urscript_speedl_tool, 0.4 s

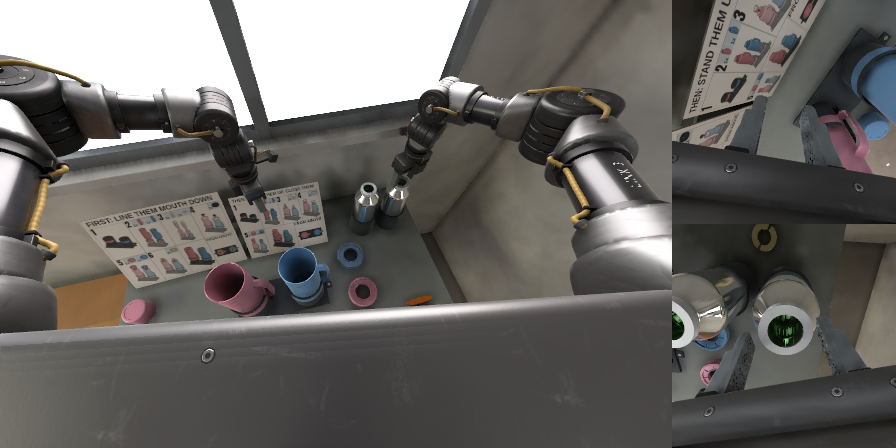R 228 593 514, -4 100 5, 86 1 50, 63. L -229 555 386, 0 100 0, 50 0 -87, 35. Base. Camera 874, 0 87 49, 100 0 0

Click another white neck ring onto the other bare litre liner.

speedl(in_tool([0.000, 0.000, -0.005, 0.00, -0.08, 0.00]), a=5) # right
rq_move(109) # right
speedl(in_tool([0.000, 0.000, 0.000, 0.00, 0.00, 0.00]), a=5) # left
rq_move(174) # left
set_base([0.000, 0.000, 0.000])
